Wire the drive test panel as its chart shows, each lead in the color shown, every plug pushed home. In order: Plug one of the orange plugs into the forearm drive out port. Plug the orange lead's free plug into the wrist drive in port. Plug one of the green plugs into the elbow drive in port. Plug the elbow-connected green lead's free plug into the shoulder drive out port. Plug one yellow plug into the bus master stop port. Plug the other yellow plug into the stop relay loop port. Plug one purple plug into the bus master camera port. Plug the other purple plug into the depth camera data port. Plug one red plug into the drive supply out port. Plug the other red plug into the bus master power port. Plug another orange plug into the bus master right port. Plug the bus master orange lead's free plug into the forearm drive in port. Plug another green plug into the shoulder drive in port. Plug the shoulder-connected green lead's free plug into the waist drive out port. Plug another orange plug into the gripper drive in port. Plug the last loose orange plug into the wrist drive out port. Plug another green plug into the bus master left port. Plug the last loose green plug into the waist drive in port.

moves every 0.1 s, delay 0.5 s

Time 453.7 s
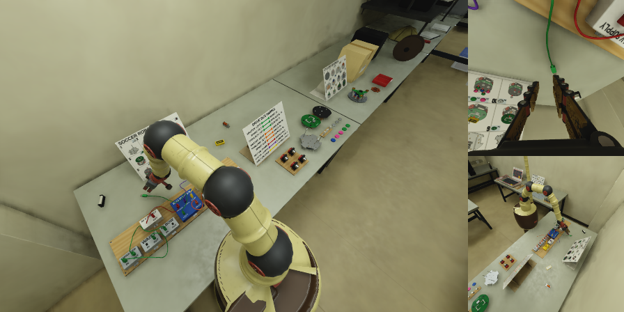C553 R381745374442581507470487406031e458595336

hold
hold
hold
R495495498500496500500
R488493497500491500500
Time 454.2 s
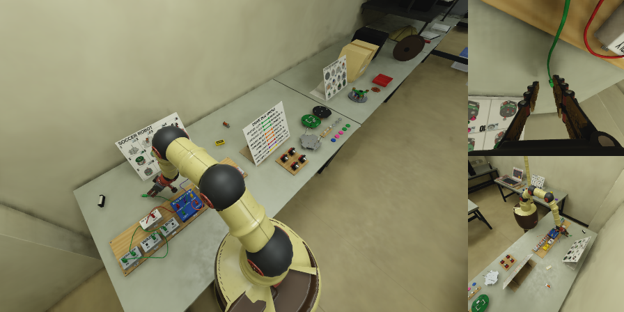C553 R381755374440580503472482406031e457604341

R485495497500488499500
R487500496500488499500
R489502497500490500500
R493502497500493500500
hold
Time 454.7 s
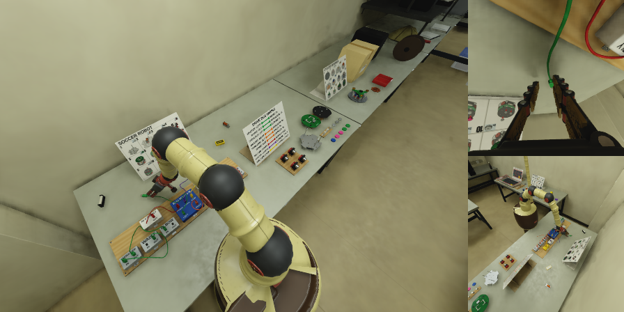C553 R377753373440580498480483404031e456604341

hold
R502498499
hold
R501499500
hold
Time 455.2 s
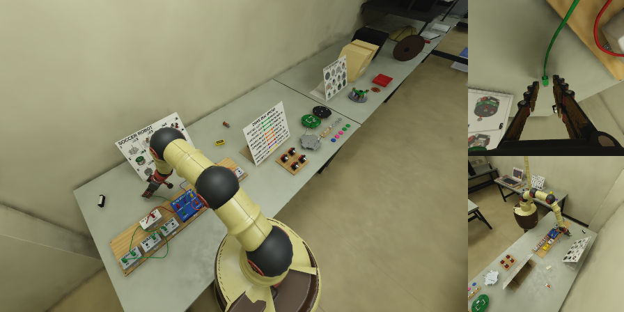C553 R373755372442581491492483402031e453607343

R500499500
R499501500
R498502500500499500500
R498503500
R498502500
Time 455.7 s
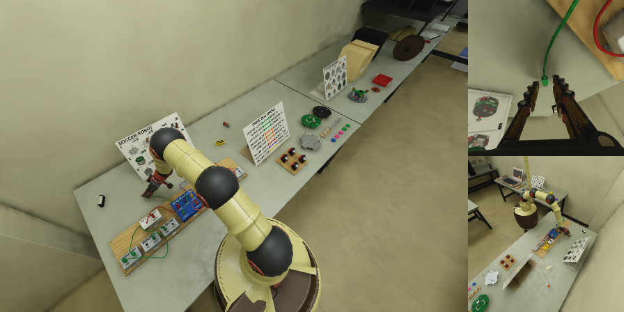C553 R373755372442581491492483402031e453608343

R499503499
R499503500
R498503500500499500500
R498503500
R498502500
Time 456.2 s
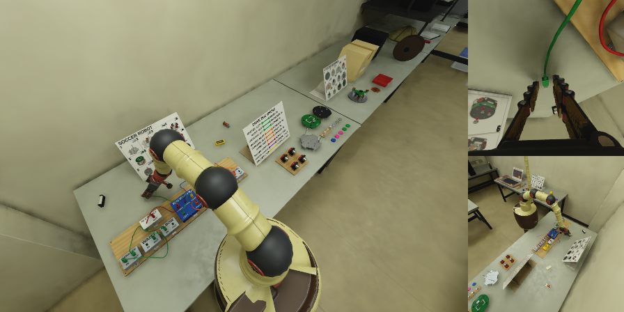C553 R371757372442581490493483402031e452610343

R498502500
R497501500
R496501499
R496501499
R497502499
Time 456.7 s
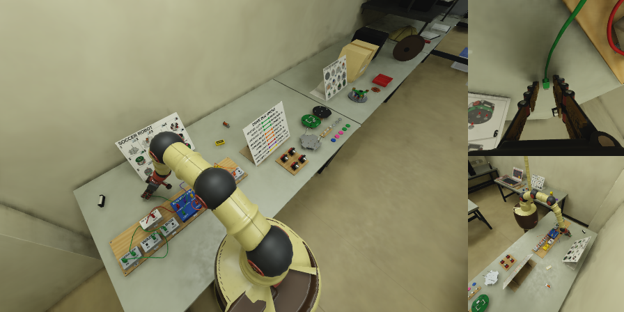C553 R370760372442581489494483402031e451613343

R497502499
R502498500
hold
hold
hold
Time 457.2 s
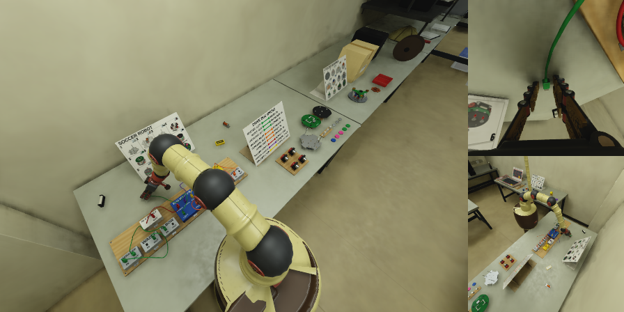C553 R367761372442581489494483402031e449615343

hold
hold
R501499499500500500469
R501498499
hold
hold
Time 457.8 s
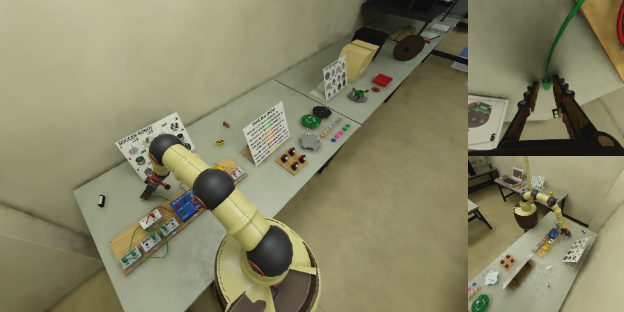C553 R368761372442581489494483402031e450615343

R502498500500500501500
R502498500
hold
hold
hold
hold
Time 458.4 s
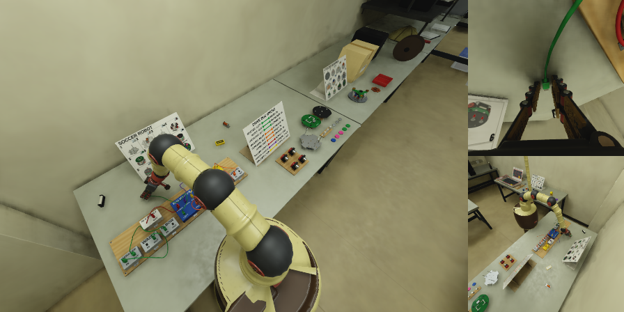C553 R368761372442581489494482402016e450615343

R502498499
R502494499
R502489499
R501482500
R501477500
